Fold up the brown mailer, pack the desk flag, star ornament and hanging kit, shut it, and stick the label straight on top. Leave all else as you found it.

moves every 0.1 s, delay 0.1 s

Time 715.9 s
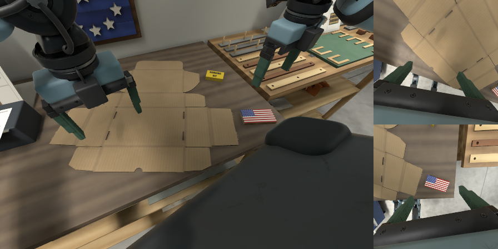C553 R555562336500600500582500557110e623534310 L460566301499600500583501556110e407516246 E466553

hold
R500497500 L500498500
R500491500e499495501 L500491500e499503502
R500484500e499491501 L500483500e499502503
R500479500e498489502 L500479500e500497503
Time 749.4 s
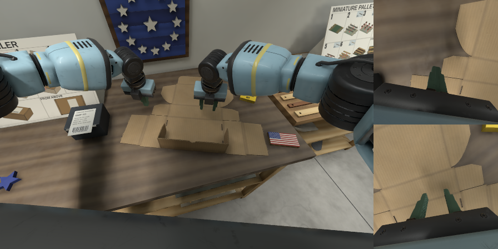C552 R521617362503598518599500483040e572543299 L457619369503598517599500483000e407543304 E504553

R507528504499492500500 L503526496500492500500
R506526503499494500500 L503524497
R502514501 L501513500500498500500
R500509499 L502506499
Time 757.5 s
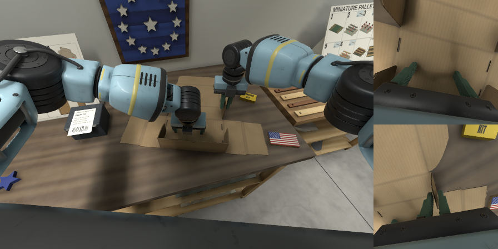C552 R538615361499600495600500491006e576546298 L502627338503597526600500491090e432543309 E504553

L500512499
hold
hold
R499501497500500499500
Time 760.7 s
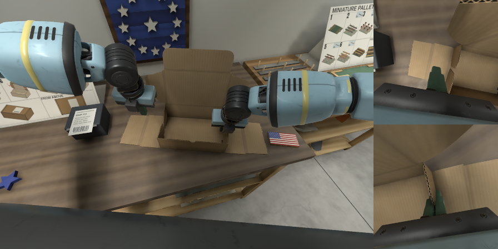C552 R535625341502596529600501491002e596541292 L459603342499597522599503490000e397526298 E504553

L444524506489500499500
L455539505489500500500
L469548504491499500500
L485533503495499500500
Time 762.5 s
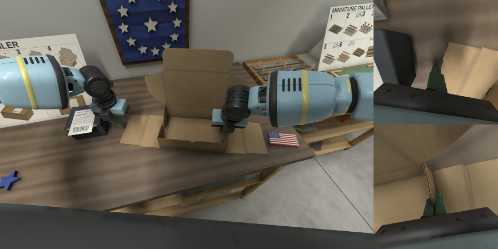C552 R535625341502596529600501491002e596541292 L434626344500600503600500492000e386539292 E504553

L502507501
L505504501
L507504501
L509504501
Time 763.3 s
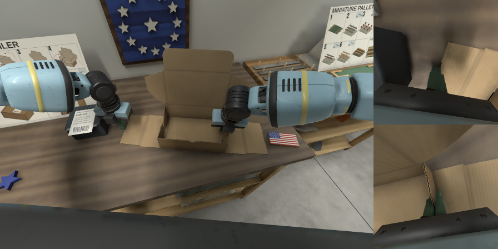C552 R536625341502596529600501491002e597541292 L436629344500600504600501492000e388541294 E504553

L506487501499500486500
L508485501498500477500
L510485501498500473500
L513484501499500473500
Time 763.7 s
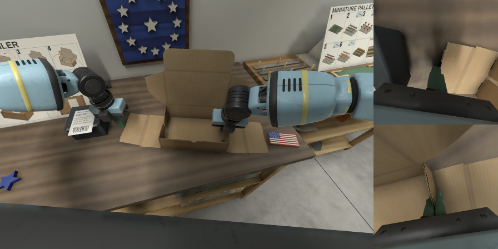C552 R536625341502596530600500490002e596541292 L437624344519598501598482493000e381542289 E504553

L519486501499500476500e489509489
L524489500499500481500
L530492499499501487500
L528496499500500493500
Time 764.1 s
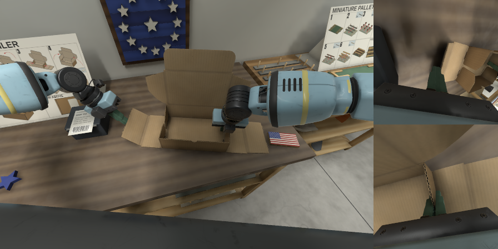C552 R536625341503596530600500490002e597541292 L444617344550586500586450493000e376546283 E504553

L522506498506496497500
L516513496511492499512
L514503496508494495500
L511490498503498490524
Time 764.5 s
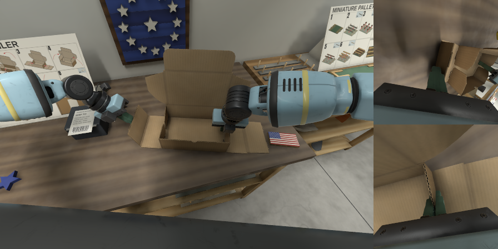C552 R536625341503596529600500490002e597541292 L453619342555583509584446493004e375547283 E504553

L513483500500500488500
L520481500499500489510
L525483500499500491500e504498505
L528487500499500494500
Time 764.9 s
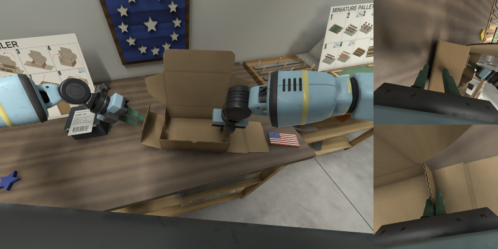C552 R536625341503596529600500490002e597541292 L459612341567573512574433494036e373549280 E504553

L530492499500500498500
L531497499501499501503
L529503499501498503500
L525507499503498506503
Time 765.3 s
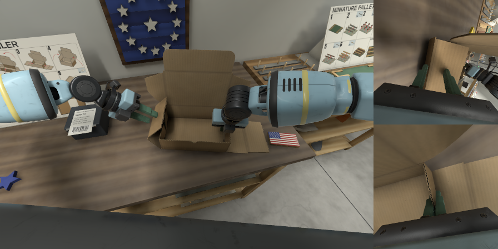C552 R536625341503596529600500490002e596541292 L472608340570570512571430494039e378547285 E504553

L517510500505497515500
L509511502507497525500e533461524
L503512504509496531500e543461526
L501514507511496533500e551470526
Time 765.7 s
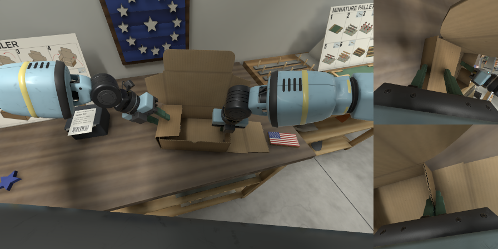C552 R536625341503596529600500490002e596541292 L479611340553582521585447493042e388537294 E504553

L499517508513496532493e551482523
L495521510513497528500e548493519
L495523509511498520492e535508514
L493524507507499510500e512519507
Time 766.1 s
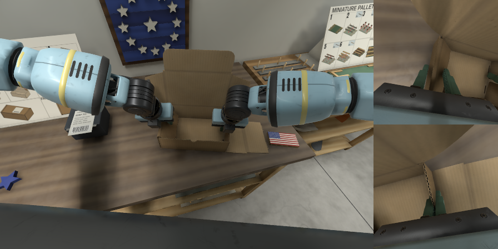C552 R536625341502596529600500490002e596541292 L479617342512591539599490491036e409528304 E504553

L492522504503499503466e497522502
L493514502e495513500
hold
hold
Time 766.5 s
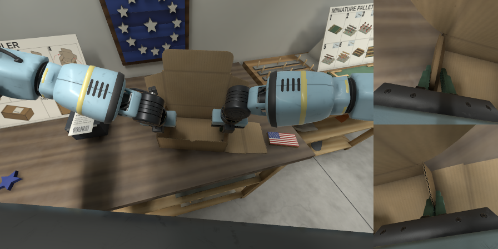C552 R535626342502596529600501491002e596541293 L479622344507588546600497491022e411534305 E504553

L494514501
L494518501
L494522501
L496526500
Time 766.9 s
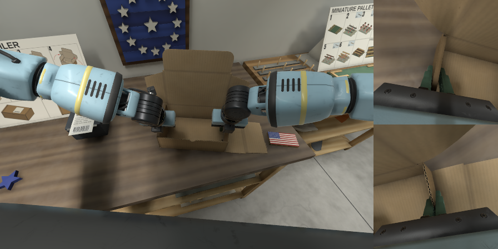C552 R536625342502596529600501491002e596542293 L478622344507588547600497492013e410535306 E504553

L498527500
L498527500
hold
hold
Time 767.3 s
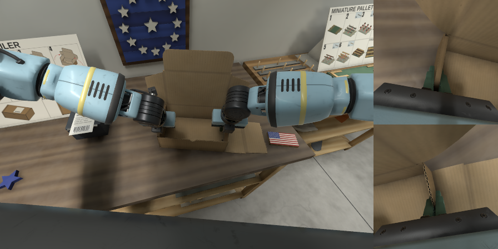C552 R536626342502596529600501491002e596542293 L478623345504588547600500492009e411535306 E504553

hold
hold
hold
hold
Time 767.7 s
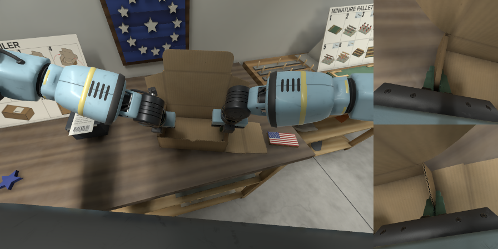C552 R536625342502596529600501491002e596542293 L478623345504588547600500492009e411535306 E504553

hold
R501505498496500500522 L499518500
R501497498 L499512500
R500480499e501485499 L499506500
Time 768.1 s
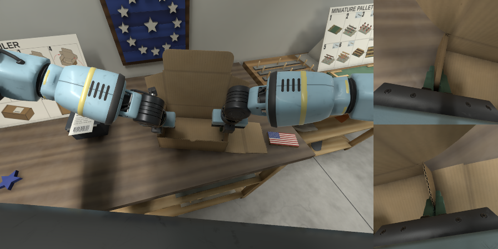C552 R536625341502596529600500491008e596542293 L478623344504588547600500492009e411535306 E504553

R499463501e501475498 L499500500
R499457501 L499499500
R499461501 L498499501
R496477509499498500500 L495500506500498500500
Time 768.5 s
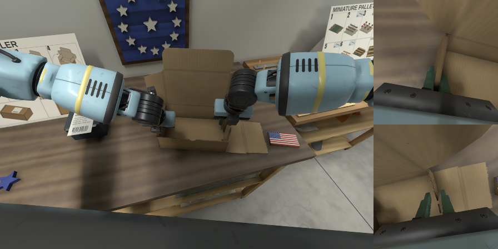C552 R536612340502596526600500491024e598533290 L477622343504589545600500492009e411534304 E504553

R492494518499496500500 L491500511500496500500
R489501523499496500500 L489501513500495500500
R493500520500496500476 L490502512500496500500e500499500
R514492504499497500500e509494495 L494504507
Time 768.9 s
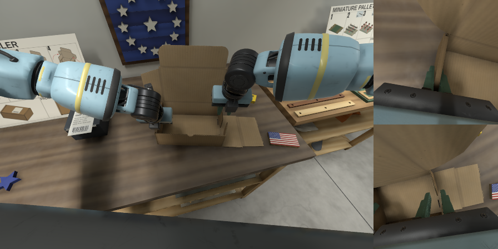C552 R533606347501597525600500496024e594532292 L474622347501589546600500497009e409534304 E504553

R538484490498499500500 L498506502
R554489490498500500500 L500510499
R560503494497500500500 L500512498
R560515499496500500500e534507478 L500512498
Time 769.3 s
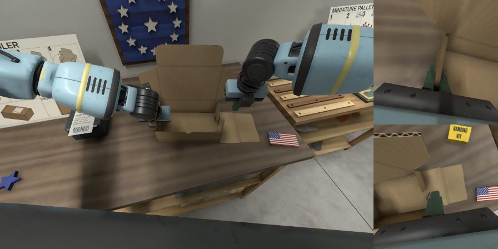C552 R546601346500597524600500498000e604530287 L472623350501588547600500498009e409535305 E504553

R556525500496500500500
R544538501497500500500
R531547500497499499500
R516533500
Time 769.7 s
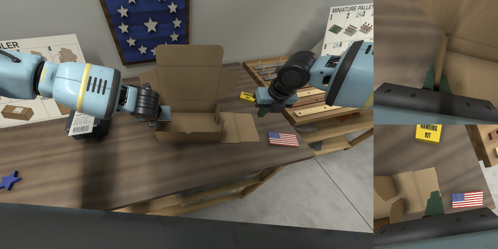C552 R570611346500598519600501498000e617536279 L472623350501588547600500498009e409535305 E504553

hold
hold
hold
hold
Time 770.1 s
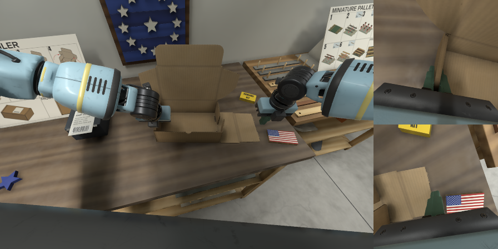C552 R574619346500598518600500499000e617540278 L473623350501588547600500498009e410535305 E504553

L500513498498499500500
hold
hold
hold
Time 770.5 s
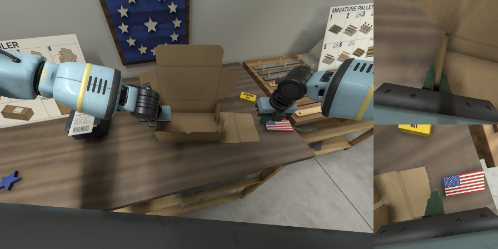C552 R574619346500598518600500499000e617540278 L473623350501588547600500498009e410535305 E504553

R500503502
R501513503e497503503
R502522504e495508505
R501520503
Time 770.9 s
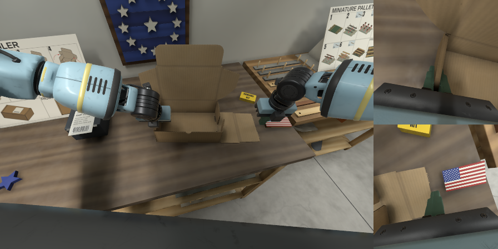C552 R574621346501598518600500499000e617540279 L473623350501588547600500498009e410535305 E504553

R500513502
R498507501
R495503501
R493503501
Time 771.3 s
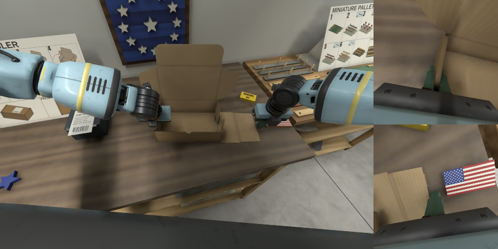C552 R574627346501598518600500499000e615543280 L473623350501588547600500498009e410535305 E504553

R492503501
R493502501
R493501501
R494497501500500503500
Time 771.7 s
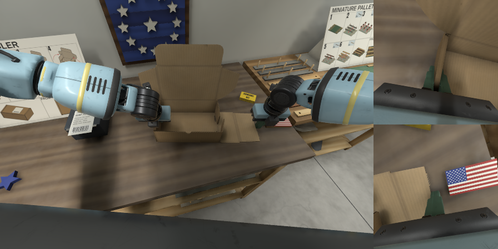C552 R572627347501598518600499499000e614543281 L472623350500588547600500499009e410535305 E504553

R494492501500499507500
R493488501500499515500
R491486501499500522500
R488486500499500527500
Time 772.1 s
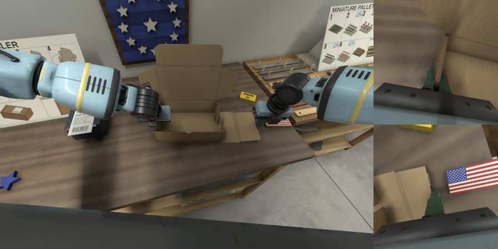C552 R572624346491598518600509499000e618543278 L472623350500588547600500499009e409535305 E504553

R485486500500500528500e516512483
R479487501500500524500
R473489501500499519500
R471493501500499512500
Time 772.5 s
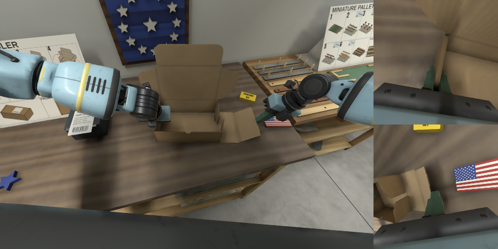C552 R567617347456588518589545499000e624548271 L472623350500588547600500498009e409535305 E504553

R474496501500500507500
R478505499
R482513497500500501512
R486505497500500504500
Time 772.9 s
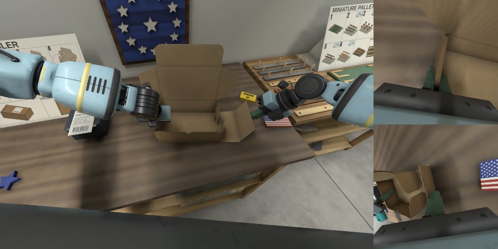C552 R557615346446582518583555499000e623551272 L472623350500588547600500498009e409535305 E504553

R489491499500500509528
R486483500500500511500
R480482500500500511536e500501500
R474484500500499509500
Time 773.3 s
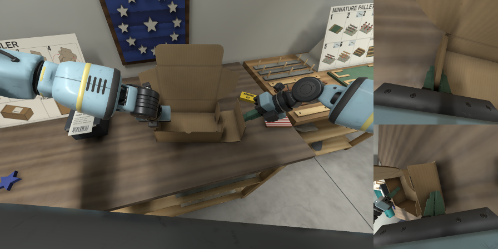C552 R551613345438576518577564499007e624553271 L472623350500588547600500498009e409535305 E504553

R471487501500499506515
R469492501
R469496501500500499500
R471501501501501497500
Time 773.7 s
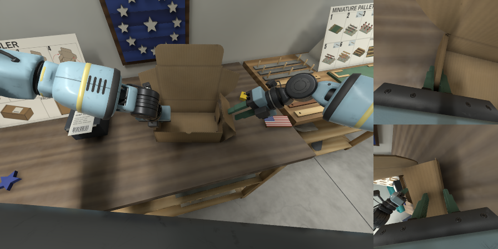C552 R540607345431570518571570500037e621553274 L472623350500588547600500499009e409535305 E504553

R475508501502502493505e486486514
R483516502504503481500e477469522
R490523504506504469500
R497529506507505463500
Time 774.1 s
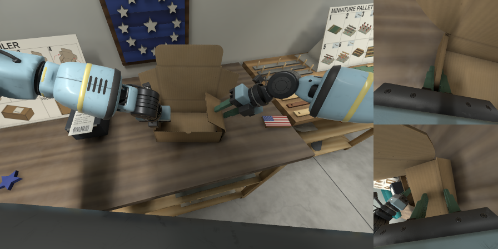C552 R529605346441577524580560501040e614544282 L472623351500588547600500499009e409535305 E504553

R501528509509504464493
R504517510512503469500
R506519508512502475496
R507523507509501485500e475503510
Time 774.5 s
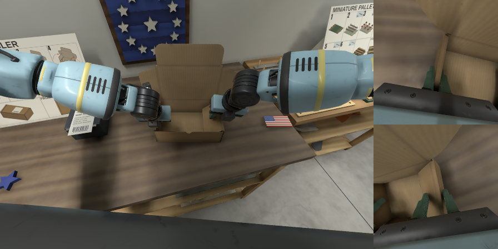C552 R528614347488592537599513500035e595531292 L473622350501588547600500499009e410535305 E504553

R508525505505500494466
R506517503
hold
hold
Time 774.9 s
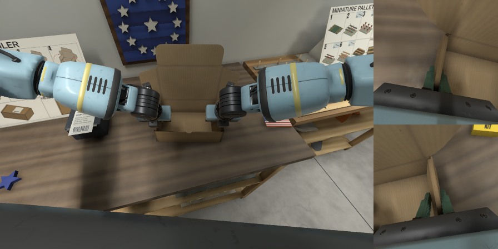C552 R529620349498589546600502500022e589532295 L473623350501588547600500499009e410535305 E504553

R505513501
R505516501
R502520501
R500523501
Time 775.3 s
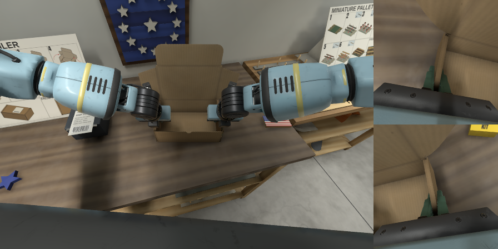C552 R531620350499589546600501499009e590532295 L472623350500588547600500499009e410535305 E504553

R501527501e500521502
R501528501e500521502
hold
hold
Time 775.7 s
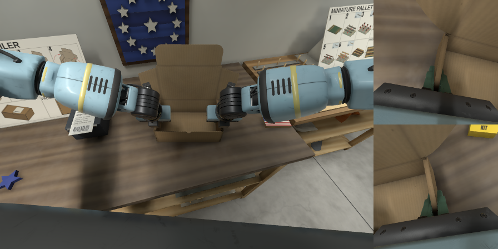C552 R531621350500588547600500499009e590534295 L473623351500588547600500499009e410535306 E504553

hold
hold
hold
hold
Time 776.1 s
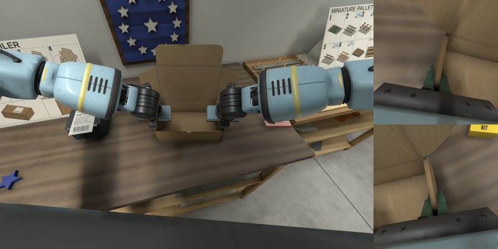C552 R531621350500588547600500499009e590534295 L473623351501588547600500499009e410535306 E504553

hold
hold
hold
R500515501498500500500 L500508500
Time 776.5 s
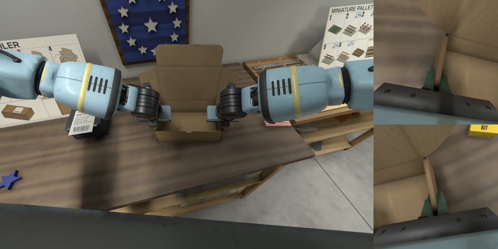C552 R531621350500588547600500499009e590534295 L473623351501588547600500499009e410535306 E504553

R500505501498500500521 L501505501498500500521
R500501502 L500502501
R500492503 L500495501
R500477498e502484497 L500470497
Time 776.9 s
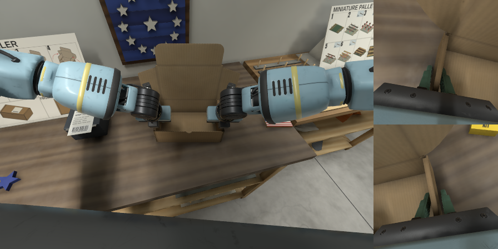C553 R531621349501589546600500499030e590534293 L473623349500589546600500499027e410535304 E504553

R501465496e505474494 L497451494499501500500
R503460495499502501500 L483450493498506501500
R508464495498506501500e506488495 L465464492497512502500e460476475
R517472496498513502500 L450480493497517503500
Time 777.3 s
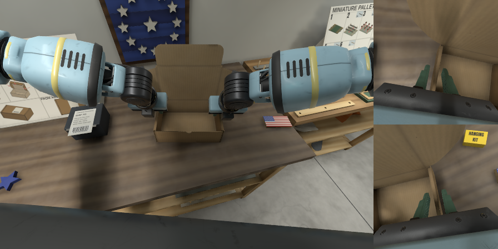C552 R531608348500589545600500498030e592526291 L469606348502589545600501495030e403524300 E504553

R527483496497518503500e513486490 L441493492497520503500e441509462
R531493496497521503500 L439498489496521503500
R532498497497522503500 L439498484496522504500
R533501497496522503500 L444497478497523504500e454521450
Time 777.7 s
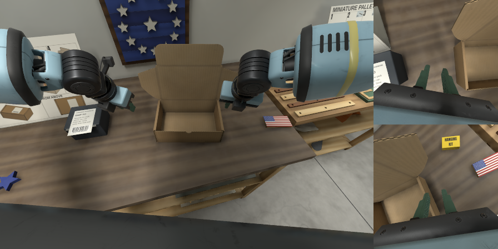C552 R542599346508591541596504474030e599520287 L446600344510591539594504467030e379524283 E504553

R533501498496522503500 L445496473497523504500
R531503498496522503500 L445496470496522504500
R531505498496522503540 L447498468496522504500
R531505500497522503540 L448501468496522504500
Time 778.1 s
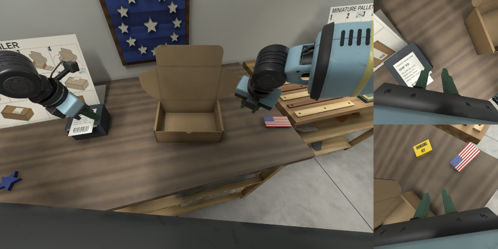C552 R556600345515594532582506443030e605522284 L421598333518594531578506437030e361534260 E504553

R530507502497522503540 L447504467496522504540
R530509503496522502540 L447508467496523504540
R529510503496522502500e503504499 L448511468496523504540e495521461
R530512504497522503500e503505499 L448515469496522504535e497521466
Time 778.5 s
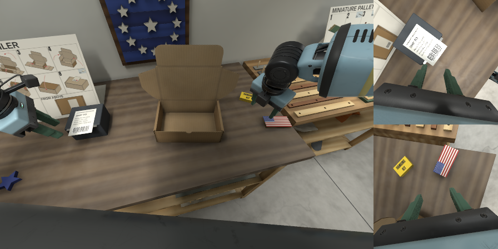C552 R569602346520596521558506419074e609525282 L398599319521596520552506415050e353543239 E504553

R529512505497522503500e505509500 L449518469497522504500e500519471
R529513505497522503500e503510500 L450520469497522504500
R528514506497521503500 L450521469496522504500
R529515506497522503500 L450521469496522504500
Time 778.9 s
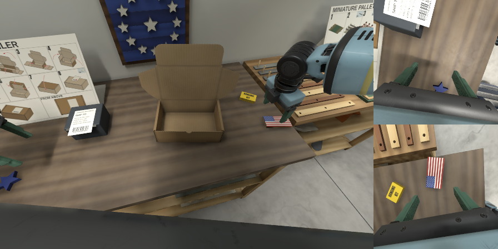C552 R582607348520598509527504404085e611528282 L376606305521597509521504402085e353551225 E504553

R527513505497520503500 L454519471497520504500
R517508503498512501500 L471512482498513503500
R505503501499504500500 L490504494
hold
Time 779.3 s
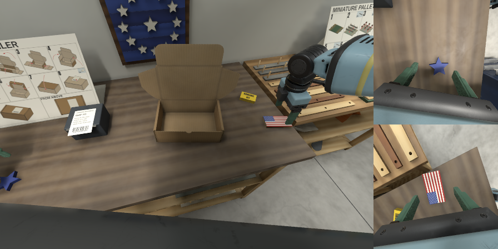C552 R593612350517598500500500400085e611533283 L358613294518598499493501400085e353553218 E504553

hold
R500500500
hold
R500500499 L500500500
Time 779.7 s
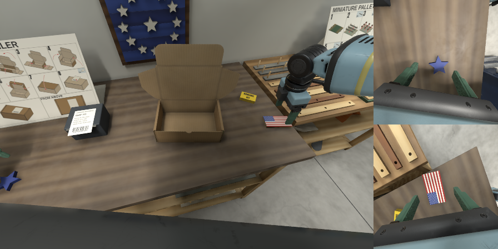C552 R593612350517598500500500400085e611533283 L358613294517598499493500400085e353553218 E504553

R500499499
hold
hold
hold
R500519503 L500518497e501505499
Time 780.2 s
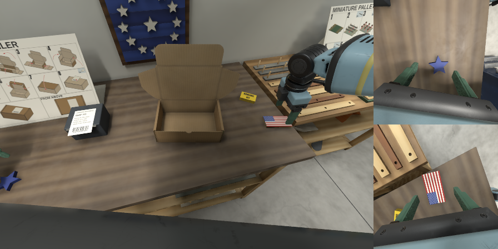C552 R593611350517598500500500400085e611533282 L358613294517598499493500400085e353553218 E504553

R500535505 L501535495
R500534503 L501533497
R500522502 L500522499e498491506
R500513500 L500513500
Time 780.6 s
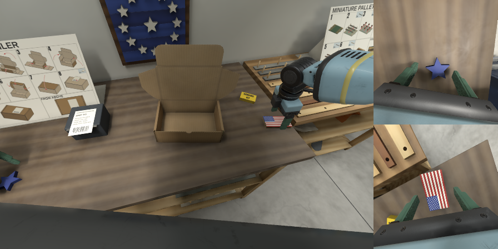C553 R593623351517598499500499400085e608540285 L358625293518598499493500400085e354554218 E504553

R500508499 L500508500
R500503500
hold
hold
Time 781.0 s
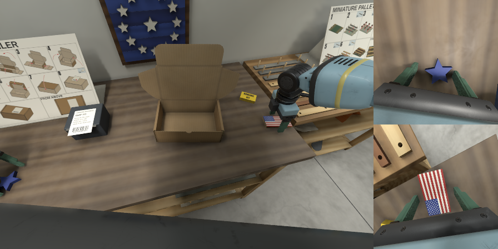C552 R593626351517598500500500400085e608542285 L358628293518598499493500400085e353551220 E504553

R500500500500500500460 L500500500500500500460
R500500500500500500460 L500500500500500500460
R500500500500500500460 L500500500500500500462
R500500500500500500472
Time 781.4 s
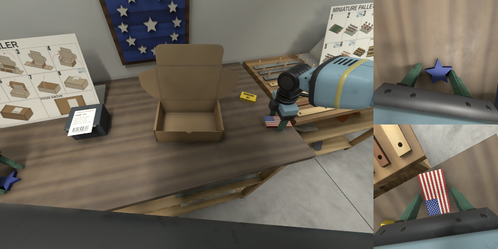C552 R593626351517598500500500400066e608542285 L358628293518598499493500400061e353551220 E504553

hold
hold
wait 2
R495474500500497500500e503481496 L501481500
R487449498500492500500e506469494 L504462502500499500500
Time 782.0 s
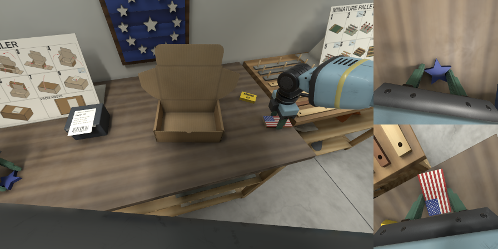C552 R593626351517598500500500400055e608542285 L358628293518598499493500400054e353551220 E504553

R471448495500482500500e503469494 L513458508500495500500
R455465490500472500500e497475498 L523465515499491500500
R446474491500467500500 L531474522499488500500
R444481491499466501500 L535482524500487500500
